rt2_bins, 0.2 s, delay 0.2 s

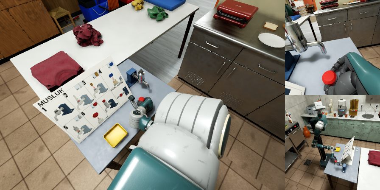R 315 -410 16, 60 -37 -70, -52 -85 1, 21, tips 16 22 124, 16 70 125, 6 45 63, -10 43 56, -22 42 51. Base. Head -57 57. Camera 87 -62 728, 29 -45 -84, -84 -54 0

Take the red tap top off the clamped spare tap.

0 128 128 128 128 127 128 219 128 114 132 127 140 131 128 128 128 128 128 128 128 128 128 128 128 128 128 128
